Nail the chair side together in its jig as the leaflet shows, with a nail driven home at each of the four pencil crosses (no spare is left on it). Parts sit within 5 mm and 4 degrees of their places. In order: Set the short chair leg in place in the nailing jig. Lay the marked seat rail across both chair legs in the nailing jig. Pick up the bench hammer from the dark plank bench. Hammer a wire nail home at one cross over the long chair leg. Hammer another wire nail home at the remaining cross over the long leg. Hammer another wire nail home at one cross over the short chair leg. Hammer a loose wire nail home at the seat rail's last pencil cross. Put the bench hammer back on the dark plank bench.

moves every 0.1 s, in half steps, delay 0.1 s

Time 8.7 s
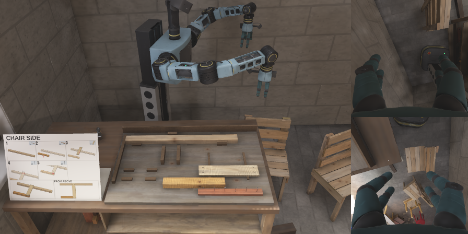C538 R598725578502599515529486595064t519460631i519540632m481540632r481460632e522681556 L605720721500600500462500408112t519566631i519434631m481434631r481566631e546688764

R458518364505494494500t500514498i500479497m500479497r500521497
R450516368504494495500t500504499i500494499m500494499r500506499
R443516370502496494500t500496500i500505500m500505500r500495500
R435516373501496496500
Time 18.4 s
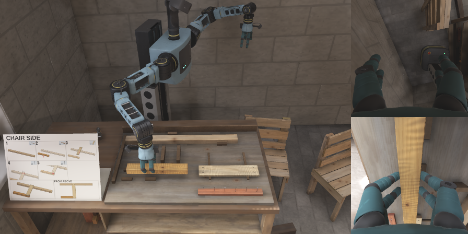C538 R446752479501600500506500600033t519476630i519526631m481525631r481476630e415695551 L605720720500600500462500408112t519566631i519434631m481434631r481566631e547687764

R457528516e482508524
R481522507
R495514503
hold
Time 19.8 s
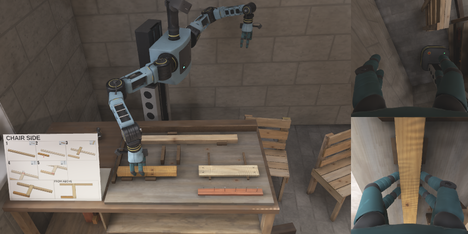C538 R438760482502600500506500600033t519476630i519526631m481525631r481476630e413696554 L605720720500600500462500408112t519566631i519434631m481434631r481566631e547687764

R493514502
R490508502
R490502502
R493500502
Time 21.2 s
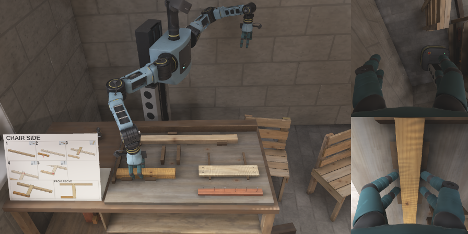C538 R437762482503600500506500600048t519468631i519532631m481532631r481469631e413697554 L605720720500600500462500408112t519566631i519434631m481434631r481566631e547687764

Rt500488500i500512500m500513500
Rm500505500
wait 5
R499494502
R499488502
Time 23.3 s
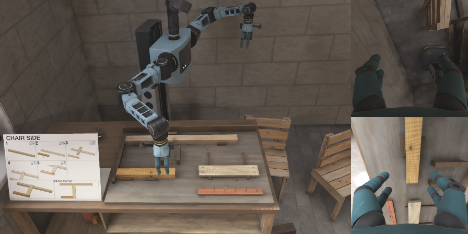C538 R471745476502600505506495600080t519452631i519548631m481548631r481452631e430693538 L605720720500600500462500408112t519566631i519434631m481434631r481566631e547687764

R638492505499500502500
R637492509496500502500
R635490515494500500500
R631490520494500500500
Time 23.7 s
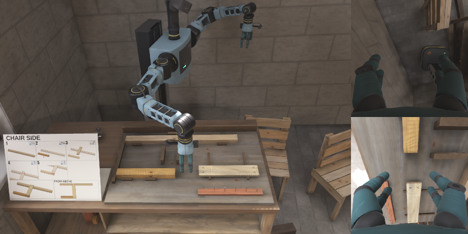C538 R496744476501600505506495600080t519452631i519548631m481548631r481452631e445693531 L605720720500600500462500408112t519566631i519434631m481434631r481566631e547687764

R609492520494500500500
R581494516
R546496511
R520496507498500499500
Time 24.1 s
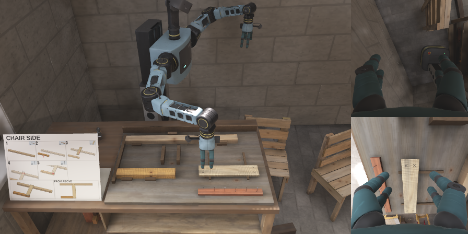C538 R516742479499600502506498600080t519452631i519548631m481548631r481452631e459694528 L605720720500600500462500408112t519566631i519434631m481434631r481566631e547687764

hold
hold
hold
R497510500
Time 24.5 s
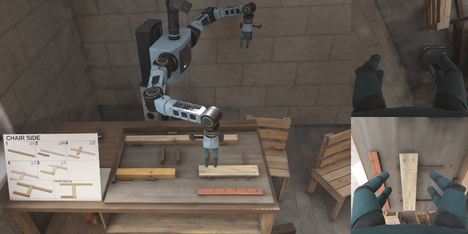C538 R519742480500600501506499600080t519452631i519548631m481548631r481452631e460694528 L605720720500600500462500408112t519566631i519434631m481434631r481566631e547687764

R497524500497500500500
R497548500
R497566500
R497576500498500499500
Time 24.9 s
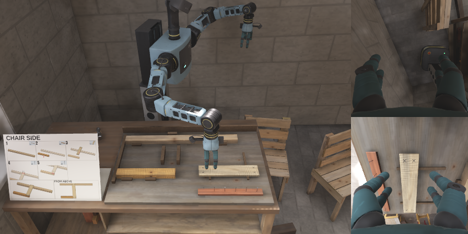C538 R519746480500600501506500600080t519452631i519548631m481548631r481452631e460695528 L605720720500600500462500408112t519566631i519434631m481434631r481566631e547687764

R497574500
R497560500
R497546500
R499528502
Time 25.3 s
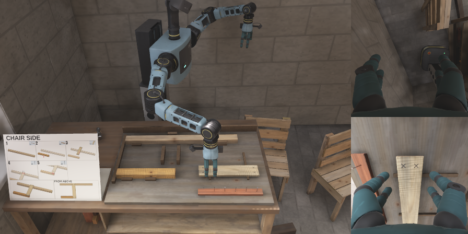C538 R519760479500600500506500600080t519452631i519548631m481548631r481452631e460698528 L605720720500600500462500408112t519566631i519434631m481434631r481566631e547687764

R499516502
hold
R499502502
hold
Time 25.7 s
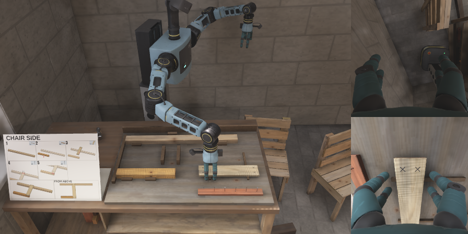C538 R519764479500600500506500600080t519452631i519548631m481548631r481452631e460698528 L605720720500600500462500408112t519566631i519434631m481434631r481566631e547687764

hold
Rt500506500i500495500m500495500r500506500
hold
Rt500506500m500495500
Rt500506500i500495500m500495500r500505500
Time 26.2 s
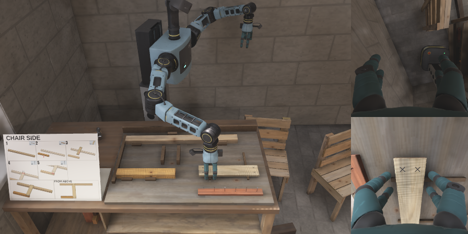C538 R519764480500600500506500600071t519457631i519544631m481545631r481457631e460698528 L605720720500600500462500408112t519566631i519434631m481434631r481566631e547687764

Rt500506500i500495500m500495500r500505500
Rt500505500i500495500m500495500r500505500
Rt500505500i500495500m500495500r500505500
Rt500505500i500495500m500495500r500505500
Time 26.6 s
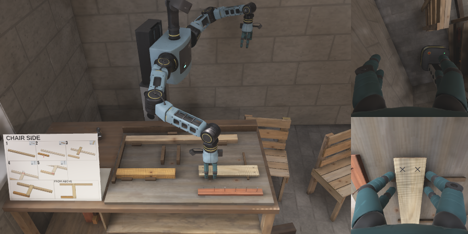C538 R519764480500600500506500600059t519464631i519539631m481539631r481462631e460698528 L605720720500600500462500408112t519566631i519434631m481434631r481566631e547687764

Rt500505500i500495500m500495500r500505500
Rt500500501i500499500m500495500r500505500
Rt500499500m500501500r500505500
Rt500511498i500484498m500485498r500515498
Rt500522494i500468491m500468491r500530491
Rt500530490i500456483m500455483r500543482
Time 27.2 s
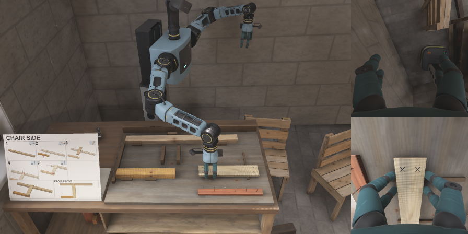C538 R519764480500600500506500600055t519466631i519537631m481537631r481466631e460698528 L605720720500600500462500408112t519566631i519434631m481434631r481566631e547687764

Rt500528491
Rm500457483r500541483
Ri500457483
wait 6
R499496502
R499486502
R499470502
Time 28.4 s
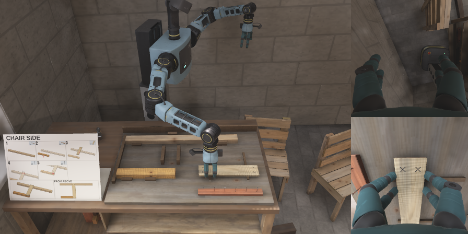C538 R519763480500600500506500600051t519468630i519536631m481535631r481468631e460698528 L605720720500600500462500408112t519566631i519434631m481434631r481566631e547687764

R499450502
R499430502
R499424502
R499436502
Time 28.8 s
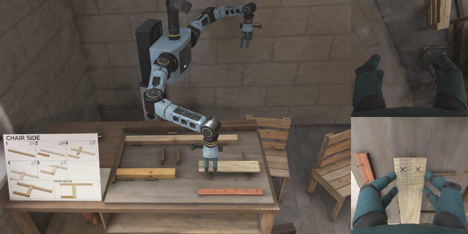C538 R519752480500600500506500600051t519468630i519536631m481535631r481468631e459696528 L605720720500600500462500408112t519566631i519434631m481434631r481566631e547687764

R499458502
R499478502
hold
hold
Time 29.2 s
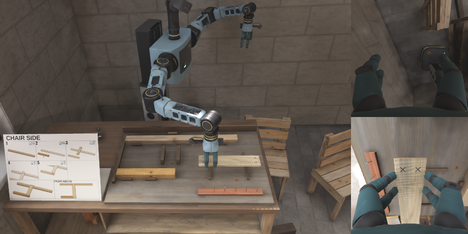C538 R519747480500600500506500600051t519468630i519536631m481535631r481468631e459696528 L605720720500600500462500408112t519566631i519434631m481434631r481566631e547687764

hold
R493498502498496499500
R487500502498490499500
R479500503500480500500
R472500505501470498500
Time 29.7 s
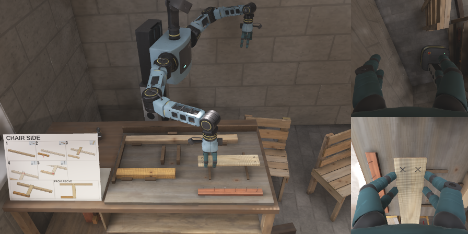C538 R517747480500600499500501600051t519468630i519536631m481535631r481468631e457695528 L605720720500600500462500408112t519566631i519434631m481434631r481566631e547687764

R465500507501462498500
R462500507501458498500
R459500507500456500500
R461502506500456500500
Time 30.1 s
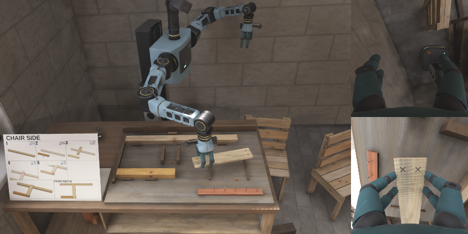C538 R512748481501600500479500598051t519468630i519536631m481535631r481468631e453695529 L605720720500600500462500408112t519566631i519434631m481434631r481566631e547687764

R461502506500456500500
R461502506501456498500
R459500507501456498500
R459500507501456498500
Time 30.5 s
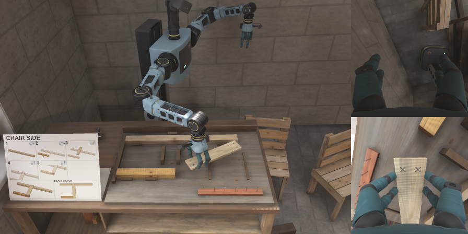C538 R504748481501600500450500587051t519468630i519536631m481535631r481468631e445694531 L605720720500600500462500408112t519566631i519434631m481434631r481566631e547687764

R459500507502456501500
R461500509502456501500
R462500507502458501500
R461502506501458498500
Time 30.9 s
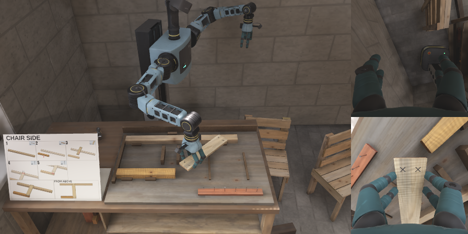C538 R497749483500600501428499570051t519468630i519536631m481535631r481468631e440692533 L605720720500600500462500408112t519566631i519434631m481434631r481566631e547687764

R461502506501456498500
R459500507500456500500
R459500507500456500500e473498513
R459500507502456501500e475502513
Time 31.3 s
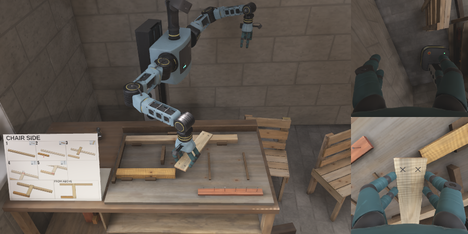C538 R491749483500600501414499551051t519468630i519536631m481535631r481468631e436691535 L605720720500600500462500408112t519566631i519434631m481434631r481566631e547687764

R461502506502456501500
R461502506502458501500
R455502506501458498500
R448502508501462498500
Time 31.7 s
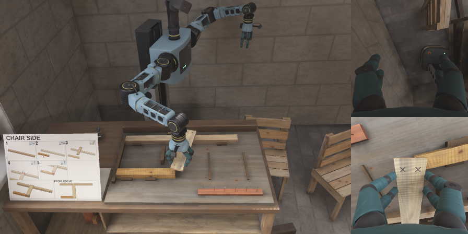C538 R483750484499600501403499522051t519468630i519536631m481535631r481468631e430691538 L605720720500600500462500408112t519566631i519434631m481434631r481566631e547687764

R443508512500470500500
R444514510500480500500
R457516508502488501500
R475514505
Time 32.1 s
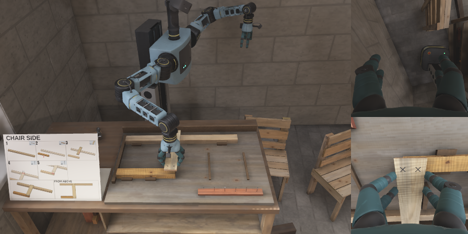C538 R475752486499600501400499508051t519468630i519536631m481535631r481468631e425689542 L605720720500600500462500408112t519566631i519434631m481434631r481566631e547687764

R489508504
R496504502
hold
hold
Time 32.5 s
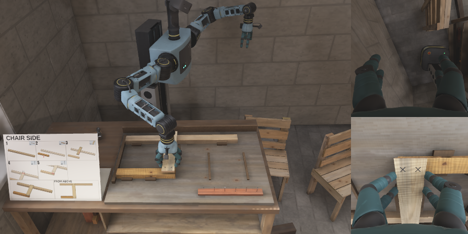C538 R473754486498600502400498507051t519468630i519536631m481535631r481468631e424689543 L605720720500600500462500408112t519566631i519434631m481434631r481566631e547687764

hold
R500500503
R502502501498498499500
R502508501
R500512503
R500518503
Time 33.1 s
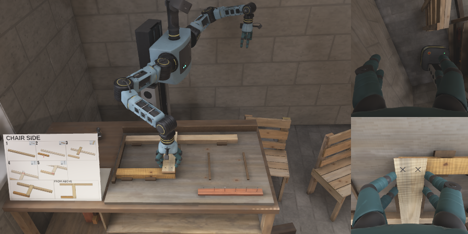C538 R473754486499600501400499506051t519468630i519536631m481535631r481468631e424689543 L605720720500600500462500408112t519566631i519434631m481434631r481566631e547687764

R499518504
R498516506t500526493
R498510509
R499504510e493508505
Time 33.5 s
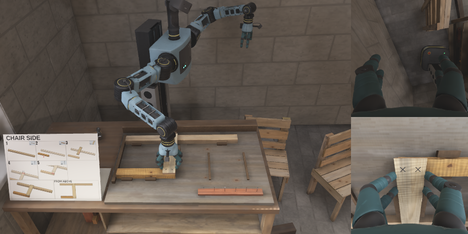C538 R473758486499600501400499506051t519468630i519536631m481535631r481468631e424689543 L605720720500600500462500408112t519566631i519434631m481434631r481566631e547687764

R499500510e495508503
Re497502503
hold
hold
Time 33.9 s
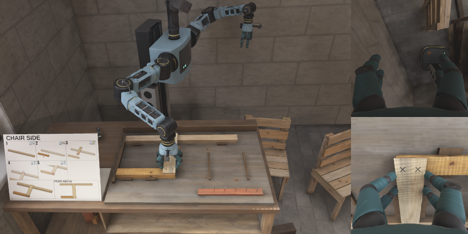C538 R473759488499600501400499506051t519468630i519535631m481535631r481468631e424690543 L605720720500600500462500408112t519566631i519434631m481434631r481566631e547687764

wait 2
Rt500520495i500466489m500466489r500532489
Rt500507499i500488498m500488498r500511498
Rt500499500i500501500m500501500r500499500
Rt500497500i500503500m500503500r500497500
Rt500495500i500505500m500505500r500495500
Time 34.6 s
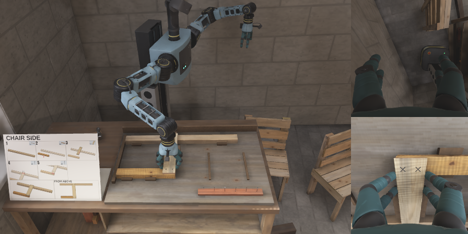C538 R473759488499600501400499506055t519467630i519538631m481537631r481466631e424690543 L605720720500600500462500408112t519566631i519434631m481434631r481566631e547688764

Rt500487500i500511500m500511500r500487500
Rt500489500i500509500m500509500r500489500
Rt500493500i500504500m500504500r500493500
hold
